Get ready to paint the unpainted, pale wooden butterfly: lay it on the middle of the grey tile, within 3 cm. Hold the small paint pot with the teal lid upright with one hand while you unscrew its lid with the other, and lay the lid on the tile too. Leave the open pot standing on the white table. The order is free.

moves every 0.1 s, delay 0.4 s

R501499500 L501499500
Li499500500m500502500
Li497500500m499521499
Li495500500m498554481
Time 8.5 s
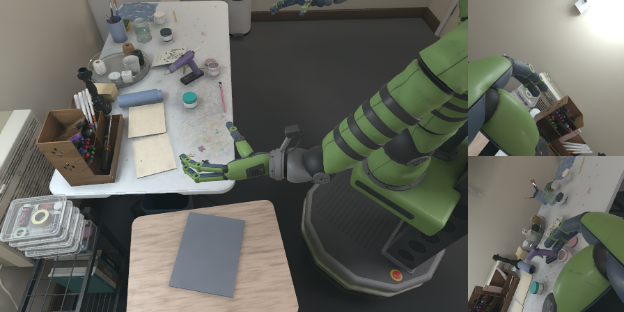C553 R552641516429514431436528571118t515472641i523610644m506610644e677568511 L491634356429515569570496572118t515527641i523390644m506390644e605553344

Li494500500m500567457
Li495500500m502550443
Lm502522459
hold
Lm500501494
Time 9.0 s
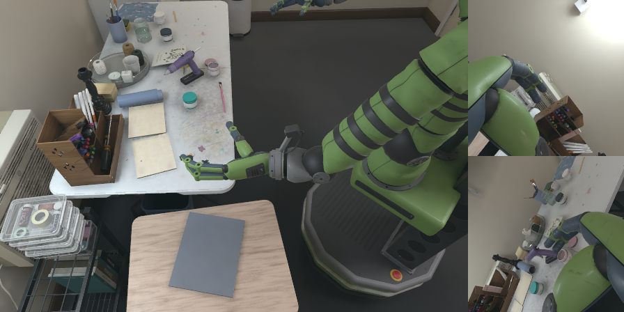C553 R552641516429514431436529571118t515472641i523610644m506610644e677568511 L491634356430515569570495572095t515528641i518390644m504445624e605553344

Lt500499501i500501500
L498500501t500494502i500506500
L494502504501499501500t500489502i500512500
L486504508502497502500t500489502i500512500
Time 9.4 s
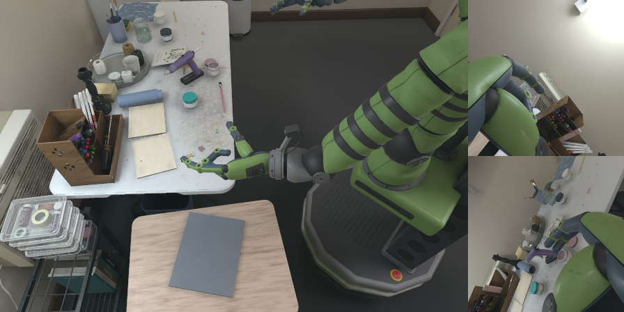C553 R552641516429514431436529571118t515472641i523610644m506610644e677568511 L491634356430515569570495572085t515528641i515390644m506466583e605553344

L479507513503496502500t500491503i500512500
L472511518503494502500t500490500i500512500
L467516524503492502500i500512500
L466522529501490500500i500512500
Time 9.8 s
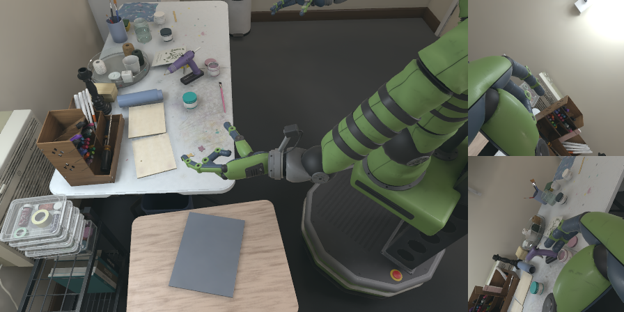C553 R552641516429514431436529571118t515472641i523610644m506610644e677568511 L489635357429514569569496572071t515519643i515399644m506467581e602554344

L468527533500489498500t500495500i500512500
L473532536498488496500i500512500
L478535538497488495500t500491499i500512500
L484538539495488494500t500493501i500512500
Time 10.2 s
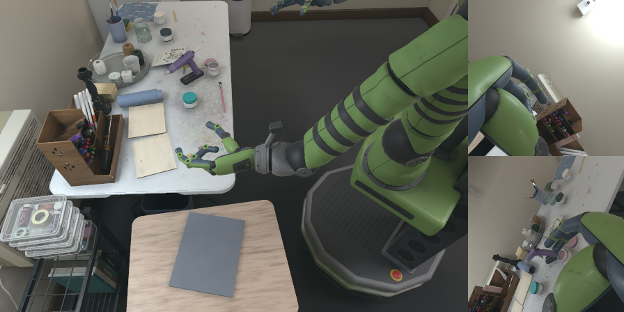C553 R552641516429514431436529571118t515472641i523610644m506610644e677568511 L479639363424510564564495576052t515508644i515414644m506467581e588557343

L490540539494489492500t500490502i500505500
L496541538492489491500t500488502i500505500
L502542537491490490500t499488501
L508542537489490489500t499489501
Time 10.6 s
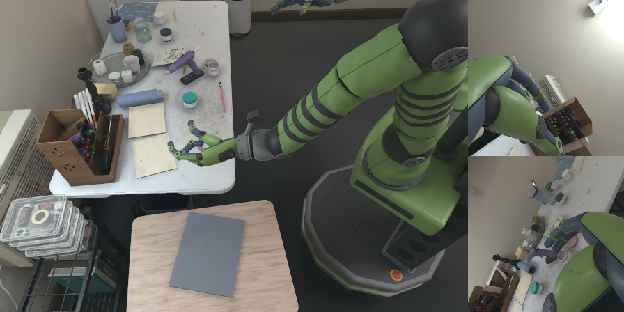C553 R552641516429514431436529571118t515472641i523610644m506610644e677568511 L469651376416516552552494585037t515501645i515432644m506466581e571563346

L513542536489491488500t499498500
L518541535488491488500t499498500i500504499m500501498
L523540533487492488500t499498500i500501500m500501500
L527539530486493487500t499496500
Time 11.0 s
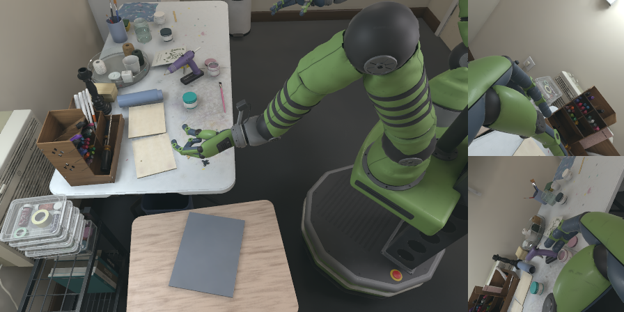C553 R552641516429514431436529571118t515472641i523610644m506610644e677568511 L468665386413528541542497591024t516490646i515436644m506466581e557570355

L530538529486493487500t499496500i500498500e475523536
L532536526486494487500t499496500e478523535
L533533524486494488500t499495500e480524535
L532528520487495489500t499500500
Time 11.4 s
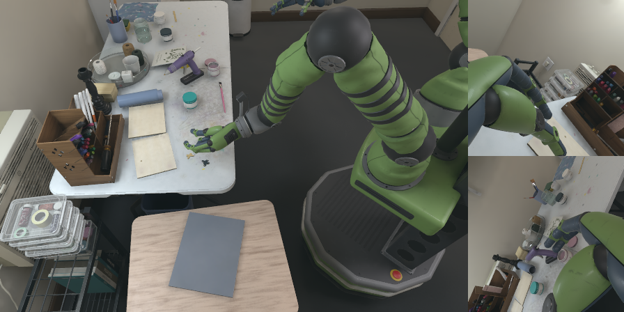C553 R552641516429514431436529571118t515472641i523610644m506610644e677568511 L475681398416547526532506594021t516488647i515438644m506465580e547577366

L529523516489496490500t499497500i500504499m501501498
L523517512491497492500i500500501m500501500
L517512509493498494500i500501500
L511508505t499496500i500502499m500501497
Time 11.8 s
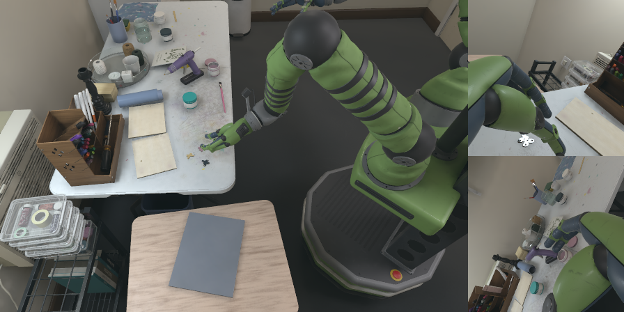C553 R552641516429514431436529571118t515472641i523610644m506610644e677568511 L485692405421560513528516595019t516485647i515436643m506465580e540584378

Lt499499500i500500499m501502501
Lt499498500i500498501m501501501
Lm500501501
Lm500501501
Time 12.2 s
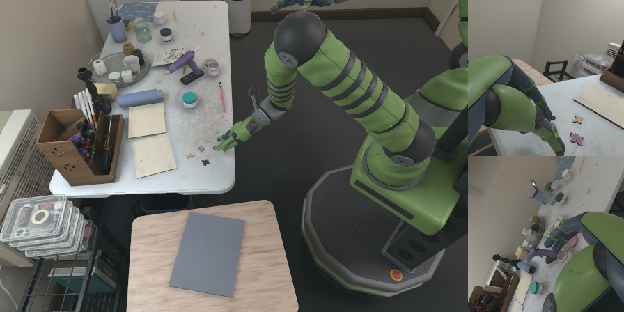C553 R552641516429514431436529571118t515472641i523610644m506610644e677568511 L492699408427568503526524594018t516484647i515438644m506465580e538588385

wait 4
L501498499
hold
hold
hold
L500499499
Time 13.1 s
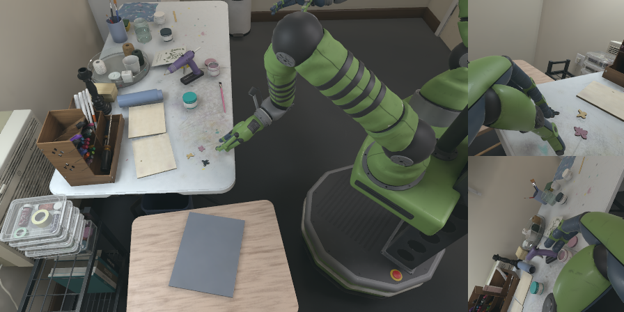C553 R552641516429514431436529571118t515472641i523610644m506610644e677568511 L493700409427568503526524593018t516483647i515436644m506465580e538588385

L494499497
L486499494
L475498489
L466497485
L459496483500500500500
L458497482
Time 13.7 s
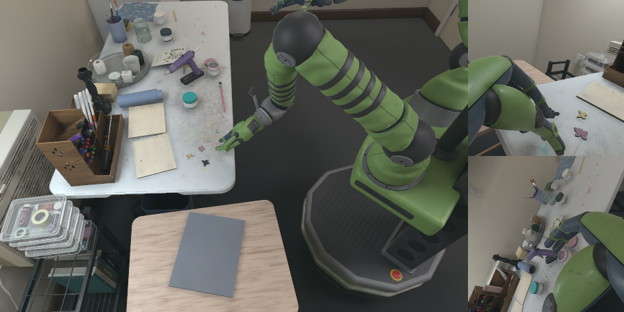C553 R552641516429514431436529571118t515472641i523610644m506610644e677568511 L492699408427569503526524593018t516483647i515436644m506465580e538588384

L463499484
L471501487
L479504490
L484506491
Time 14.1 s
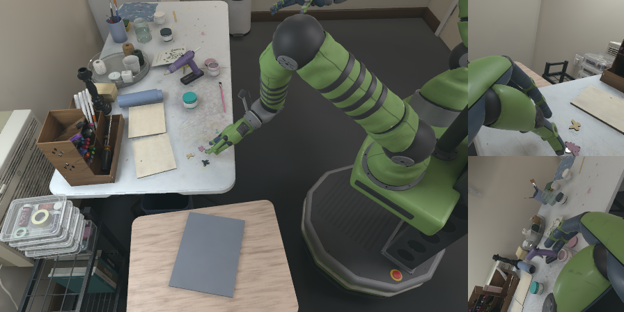C553 R552641516429514431436529571118t515472641i523610644m506610644e677568511 L481699404427569502526524593017t516483647i515436644m506465580e537588380

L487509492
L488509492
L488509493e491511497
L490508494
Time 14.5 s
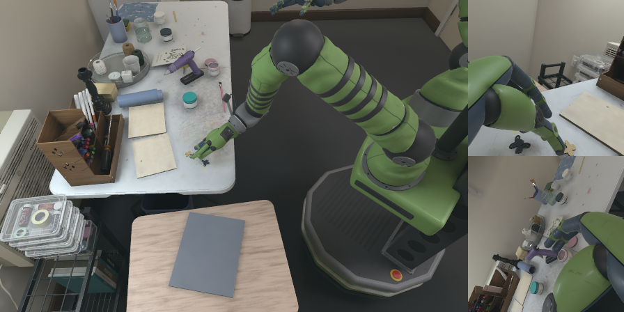C553 R552641516429514431436529571118t515472641i523610644m506610644e677568511 L471700400427569503526524593017t516483647i515436644m506465580e536589377

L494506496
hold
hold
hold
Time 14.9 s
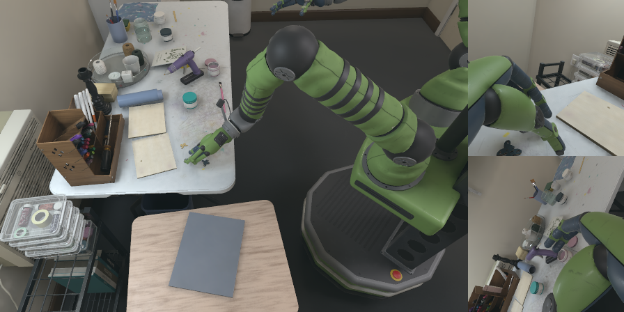C553 R552641516429514431436529571118t515472641i523610644m506610644e677568511 L466703397427569502526524593017t516483647i515436644m506465580e534592376

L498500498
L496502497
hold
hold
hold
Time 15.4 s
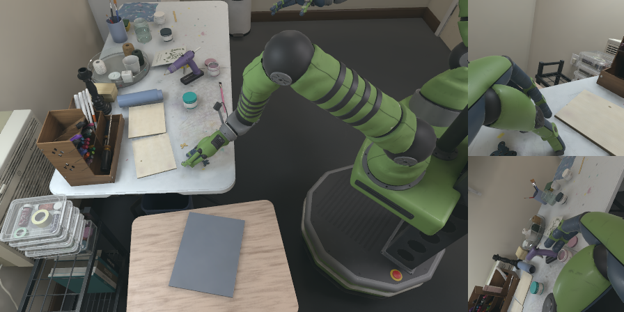C553 R552641516429514431436529571118t515472641i523610644m506610644e677568511 L465704396427569503526524593017t516483647i515436644m506465580e533593376

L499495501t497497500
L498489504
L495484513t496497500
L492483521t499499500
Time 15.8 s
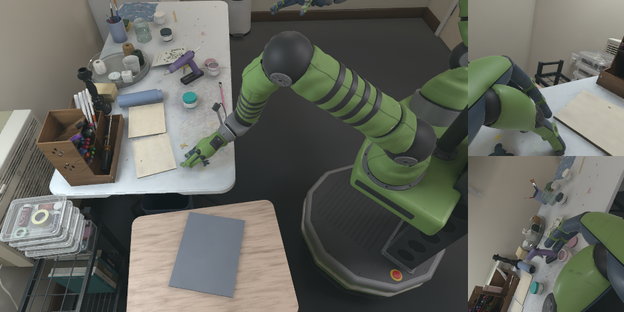C553 R552641516429514431436529571118t515472641i523610644m506610644e677568511 L464705396427569503526524593018t517483647i515436644m506465580e533593376

L490488527t499499499m500501501
L489495527
L492503522t499499499
L495509515t499501499
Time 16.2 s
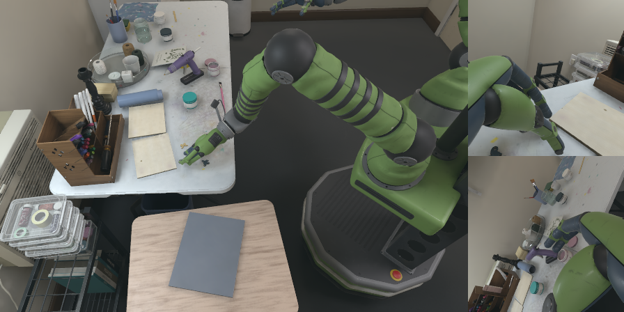C553 R552641516429514431436529571118t515472641i523610644m506610644e677568511 L462701399427569503526524593016t516482647i515436644m506465580e534592377

L498512507m500501501
L499512502
L500508500
Lm500501501
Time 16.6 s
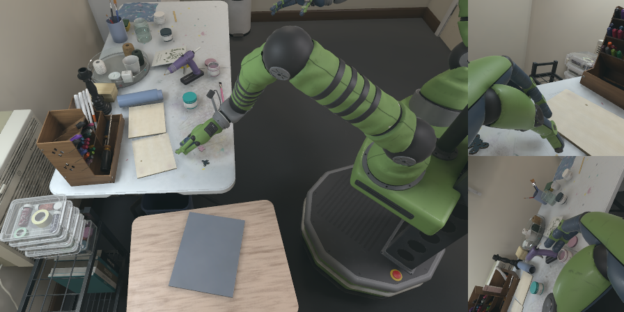C553 R552641516429514431436529571118t515472641i523610644m506610644e677568511 L459701407427569502526524593014t516480647i515436644m506465581e533594381

hold
Lt498503499
hold
Lt497504499
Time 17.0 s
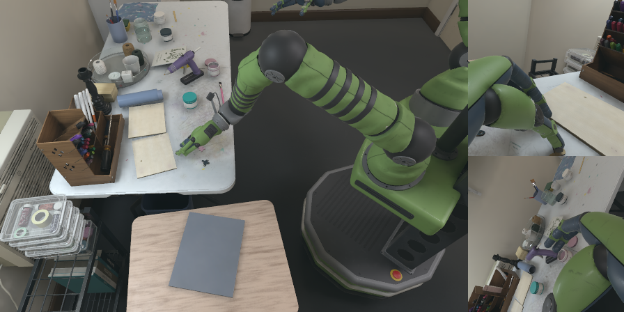C553 R552641516429514431436529571118t515472641i523610644m506610644e677568511 L459704408427569503526524593014t517480647i515436644m506465581e531597383

L504500501
L508500503
L515500507t496504499
L523501510t496505499
L531501514t495505499
L537501517e502501511
L541501519
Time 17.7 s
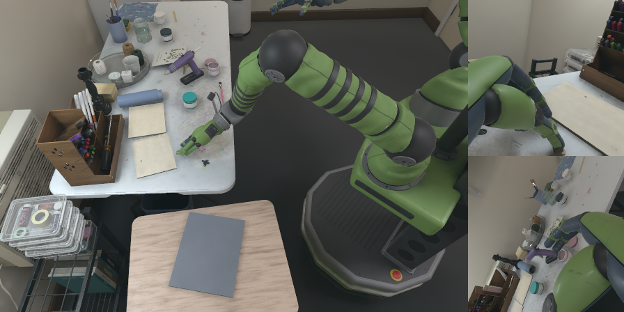C553 R552641516429514431436529571118t515472641i523610644m506610644e677568511 L461704409427568503526524594014t517480647i515436644m506465581e532596383

L542501520t495504499
L543502520
L543502520t494504499
L544502520t494504498
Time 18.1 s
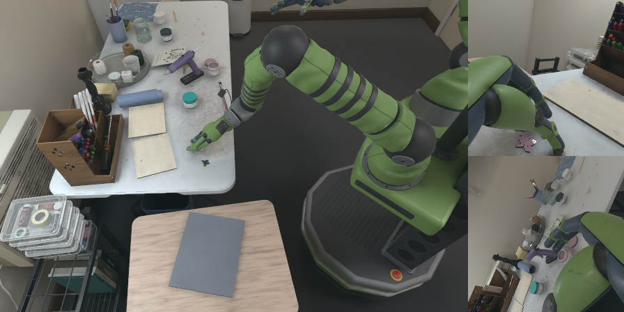C553 R552641516429514431436529571118t515472641i523610644m506610644e677568511 L473704414427568503526524594016t516482647i516436644m506466581e533596386

L543502520
L541502518
R501499499 L537502517
L530502513
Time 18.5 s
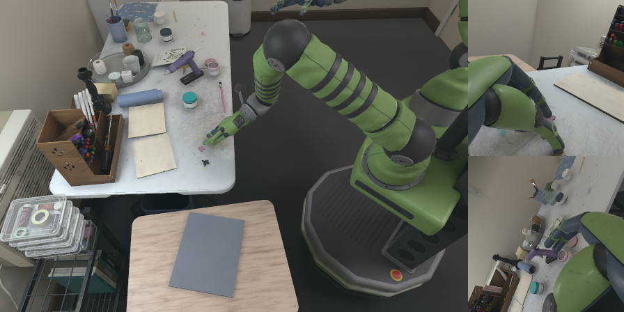C553 R552641516429514431436529571118t515472641i523610644m506610644e677568511 L485704420427568503526524594016t516482647i516436644m506466581e534595392

L523502510t494506498m500500501e500506512
L515501506
L508499503t493507498
L504494502
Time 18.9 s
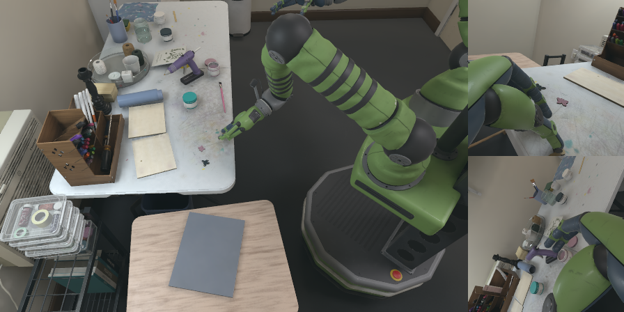C553 R552641516429514431436529571118t515472641i523610644m506610644e677568511 L498704426427568503526524594014t516480647i516436644m506466581e536596399

L503487502
L503485503505494500500t495506498
L503487504515484500500t501502498m500500501
L504493506525475500500t502501498
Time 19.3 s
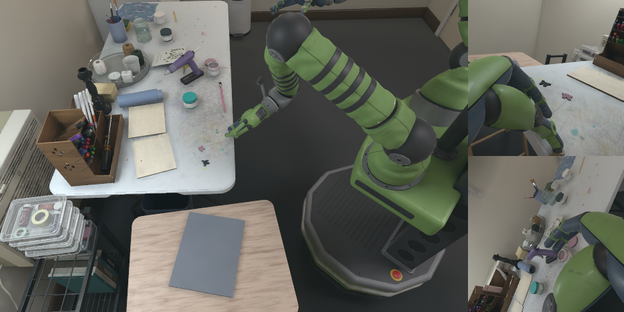C553 R552641516429514431436529571118t515472641i523610644m506610644e677568511 L501704427427568503526524594015t514481646i516436644m506465582e536596400

L504497507531470499500t502501498m500500502
L505499509533468499500
L506500509533467499500
L506501510533467499500e497497479
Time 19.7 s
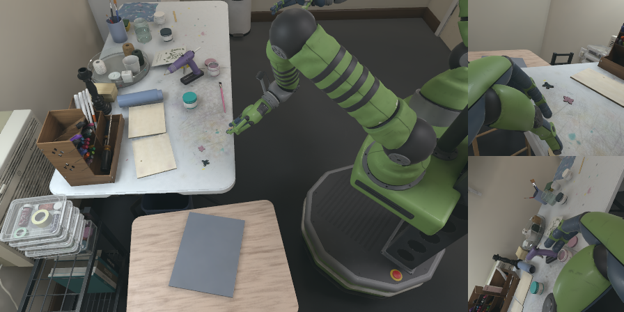C553 R552641516429514431436529571118t515472641i523610644m506610644e677568511 L502700429427568502513512598014t515479647i516436644m505465582e538593397

L506501509533467499500e497496476
L505501509533467499500e498496474
L505500509533468499500m500501500e500493473
L505500510533468499500e501492472
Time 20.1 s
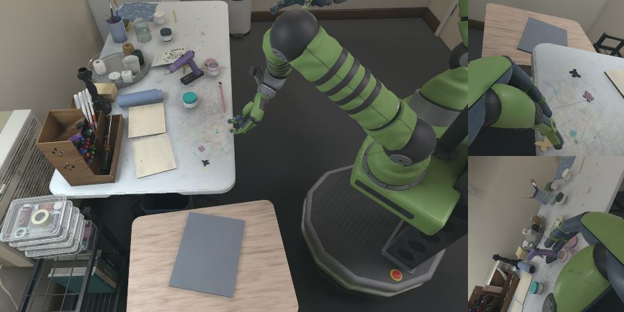C553 R552641516429514431436529571118t515472641i523610644m506610644e677568511 L503700432427568500476474594011t517477647i516436644m505466583e537591392

L506500510533468499500
L506500509532468499500
L506501508532469499500
L505500507528473499500t499506499
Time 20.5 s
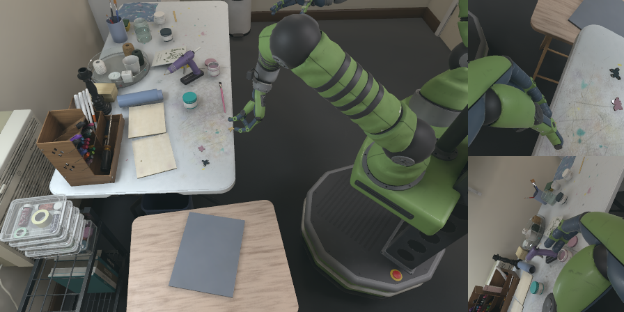C553 R552641516429514431436529571118t515472641i523610644m506610644e677568511 L505701435428569499445444563010t517476647i516436644m505466583e537589383

L504500506522479500500m500500499
L503500504515486500500
hold
Lt499503499
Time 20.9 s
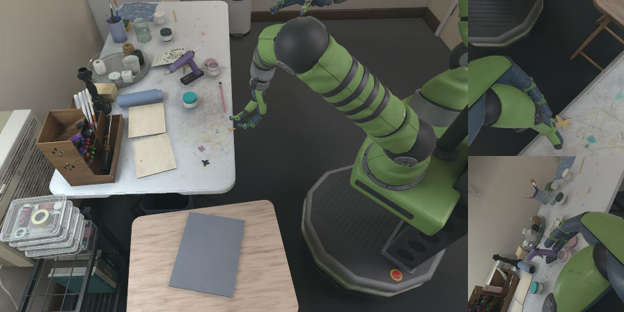C553 R552641515429514430436529571118t515472641i523610644m506610644e677568511 L507701438429570498430430511011t516478647i516436644m505466583e539585374

hold
hold
L498503495
L496507491
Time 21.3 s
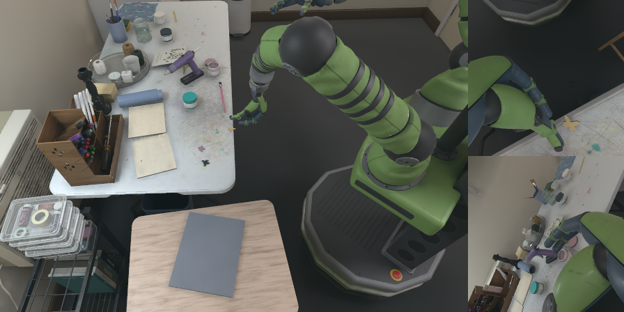C553 R552641516429514431436529571118t515472641i523610644m506610644e677568511 L507701439429571498429429498013t516479647i516436644m505466582e540584371

L493512487500500499500
L493514488
L495514491
L498513495
L500511497
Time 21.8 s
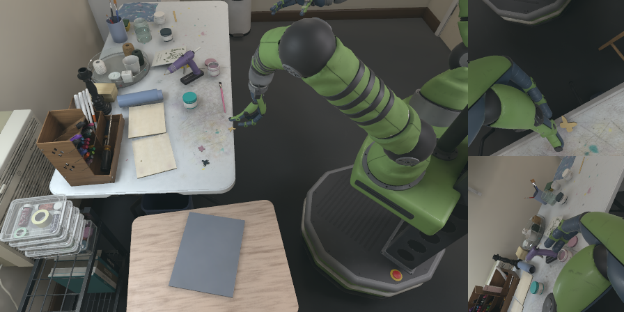C553 R552641516429514431436529571118t515472641i523610644m506610644e677568511 L506703437429571498429429498013t516479647i516436644m505466582e539584370

L500510499
L500507499
L501504500
L504501499t499503499
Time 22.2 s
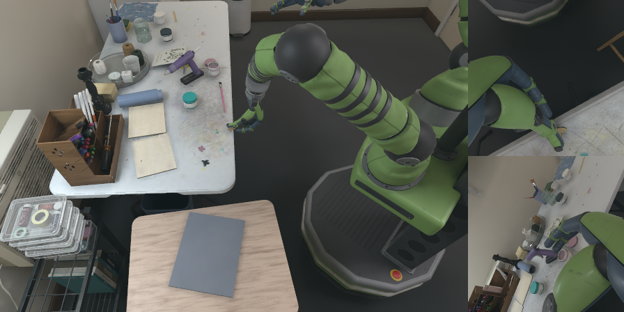C553 R552641516429514431436529571118t515472641i523610644m506610644e677568511 L504708435430571498429430498013t516479647i516436644m505466582e538587370

L506501500
L508500500t498502500
L509500500m501500499
hold
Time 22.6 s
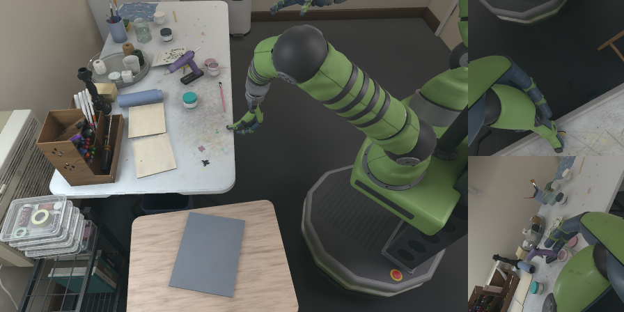C553 R552641516429514431436529571118t515472641i523610644m506610644e677568511 L505710435430571498429430498015t516481647i516436644m505466582e537587371

Lm501500499
hold
Lt498499499
Lt498498499m500499500
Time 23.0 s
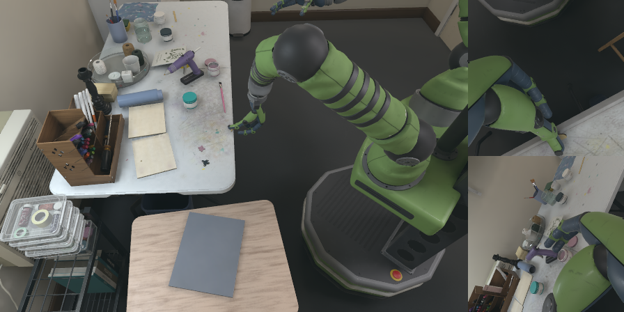C553 R552641516429514431436529571118t515472641i523610644m506610644e677568511 L507710435430571498429430498017t515483647i516436644m506466582e537587371

Lm500499500
Lm500500501
Lt499500499i500503500
L502501500500500501500t500500499i500506500
L503503500500500502500
L503503500500500503500i500506500
L503503499500500504500i499506500
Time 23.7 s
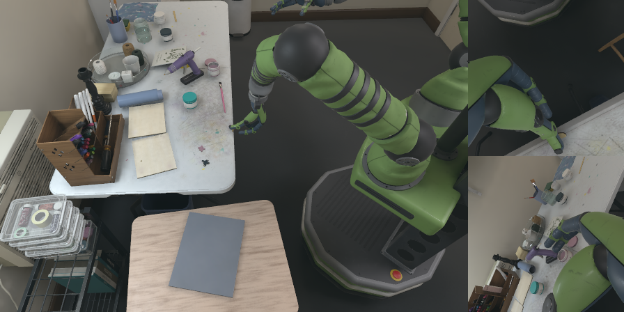C553 R552641516429514431436529571118t515472641i523610644m506610644e677568511 L507710435430571498429430498015t515481647i516437644m506466582e537587371

L502503499500500506500t499500499i499506500
L502504499500500507500i499507499
L502504499499500507500i500507499
L502504499499500507500i500506499
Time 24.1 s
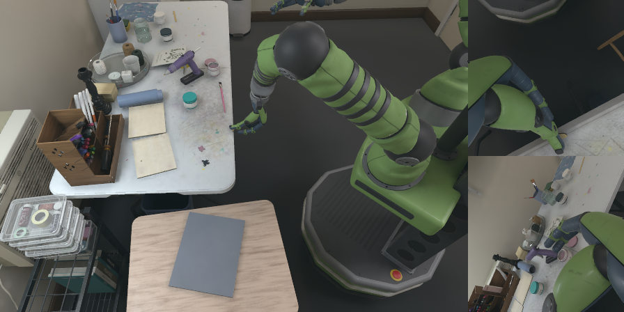C553 R552641516429514431436529571118t515472641i523610644m506610644e677568511 L507710435427569498431427498012t516482647i515444644m506466582e538586372

L502503499499500507500i500505500
L501503499500500507500t500496499i501502499m500500499
L501503499500500507500m500500497
L501503499500500507500
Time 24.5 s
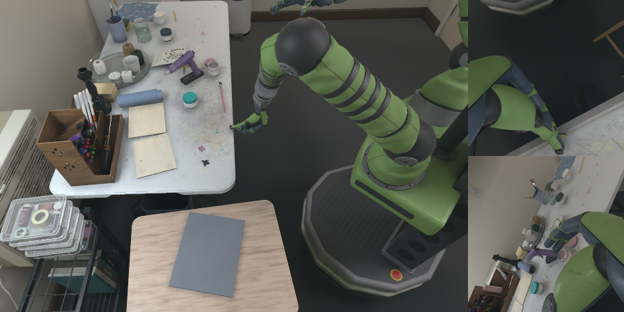C553 R552641516429514431436529571118t515472641i523610644m506610644e677568511 L507711435422562498438422499008t516482647i515452644m506466583e538586375

L501503499500500507500
L500502500500500506500m500500497
L500501499500500506500
L500501499500500506500
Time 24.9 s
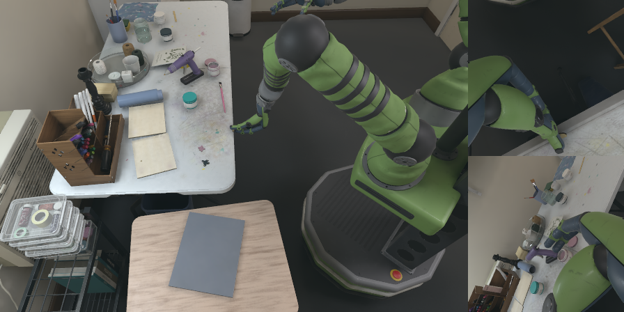C553 R552641516429514431436529571118t515472641i523610644m506610644e677568511 L507711435417555498445417499005t516481647i516455642m506466581e538586378

L501501499500500506500m500500498
L500501499500500506500
L500501499500500506500t499500498m500500498
L500501499500500506500
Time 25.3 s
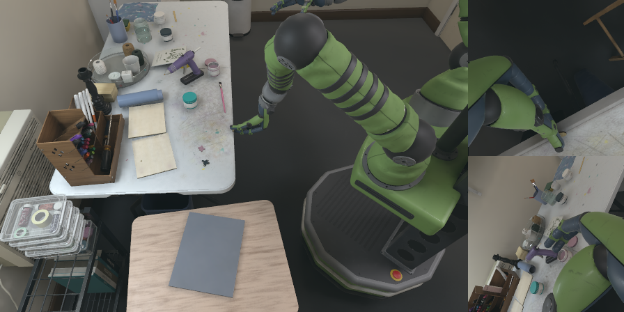C553 R552641516429514431436529571118t515472641i523610644m506610644e677568511 L506711435412548498452412499004t517479647i516455642m506466579e538587381

L500501499500500506500m500500498
L500501499500500505500m500499498
L500501499500500505500
L500500499500500505500
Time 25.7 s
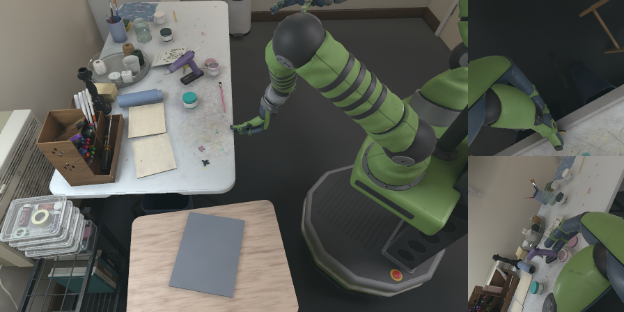C553 R552641516429514431436529571118t515472641i523610644m506610644e677568511 L506711435410543498457410499002t517477647i516455642m506465579e538588383

Lt499502499m500500498
Lt499502498i499500499
Lt500500499i500502499m500499498
Li500502499
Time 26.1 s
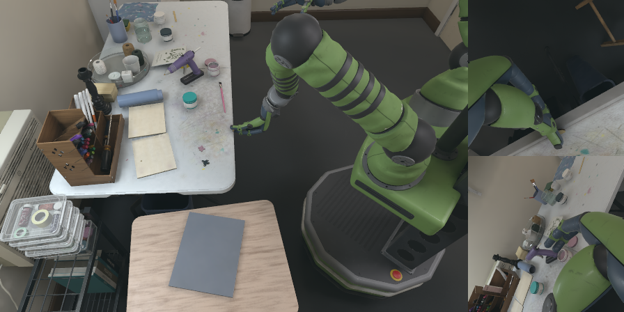C553 R552641516429514431436529571118t515472641i523610644m506610644e677568511 L506710435407537498463407499001t517476647i516455643m506464578e537589385

Lt499500498i500502500
Lt499497499i500504500
Lm500501498
hold
L499498500
Lt499497500m500500497
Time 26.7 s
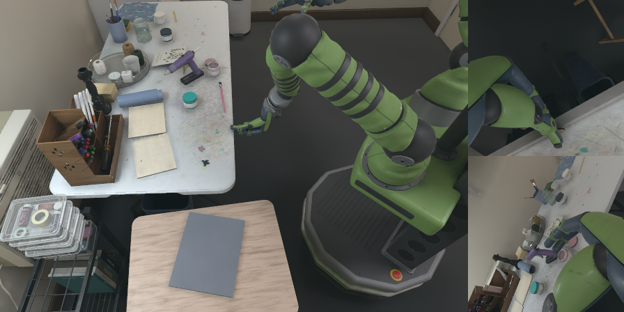C553 R552641516429514431436529571118t515472641i523610644m506610644e677568511 L506710435407536498464407499000t517475646i516456642m506463577e537589385

L499496500
L499496499t499494500i501507497m501500496
L499493499t499493500i501508497m501500496
L499490499e502496494
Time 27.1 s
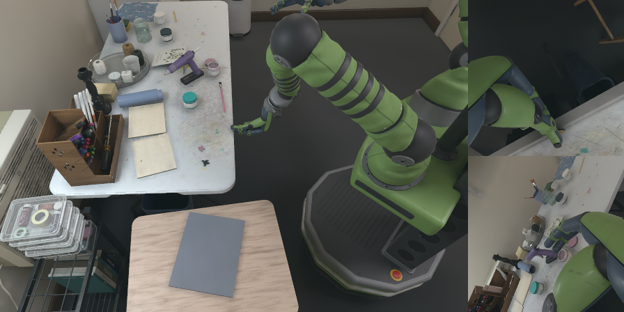C553 R552641516429514431436529571118t515472641i523610644m506610644e677568511 L506710435407536498464407499000t516474646i516457643m506464576e537589385

L496486500m500500496
L491484499i501508497
L486485499
L485486499m500500496
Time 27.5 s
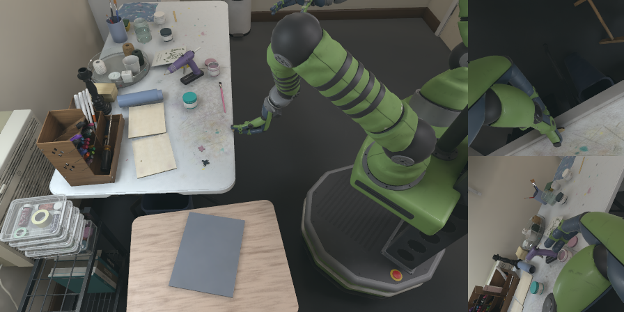C553 R552641516429514431436529571118t515472641i523610644m506610644e677568511 L506709435407536498464407499000t516473647i515457643m506463574e538588384

L487490500
L492493499
Lm500500496
hold
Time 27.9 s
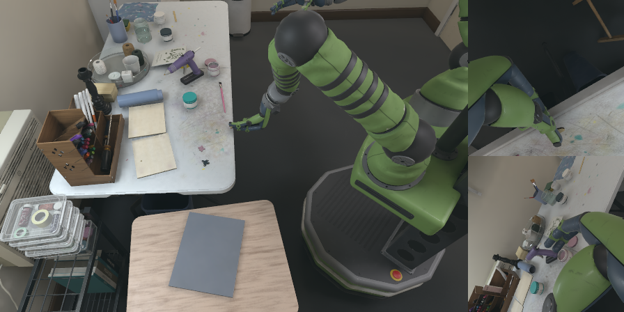C553 R552641516429514431436529571118t515472641i523610644m506610644e677568511 L503704435407536498464407499000t516473647i515458643m506463572e539585381

hold
R493499497501500502500t500502501i500498500m500498500 L500495492
R484500494502500504500t500507502i500492500m500492500 L499489482
R470500489503500507500t500511502i500488500m500488500 L497480467
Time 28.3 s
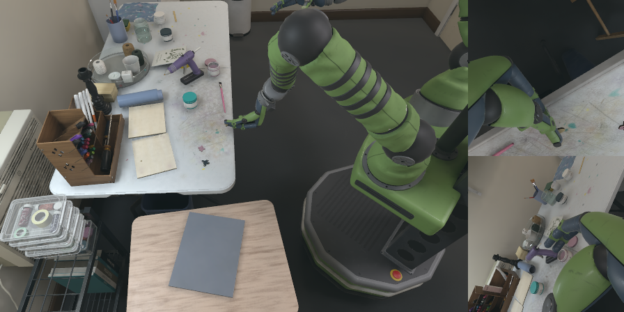C553 R552641516429514431436529571118t515472641i523610644m506610644e677568511 L500702435407536498464407499000t516474647i515458643m506463571e540584380

R458501485504500509500t500510502i500488500m500488500 L495474453499501499500
R447503480505501510500t500508503i500488500m500488500 L494473439498506496500
R441505477506502511500t500509500i500495500m500495500 L493477430496513491500
R446507478506503510500t500507499i500496500m500495500 L493484433495516489500
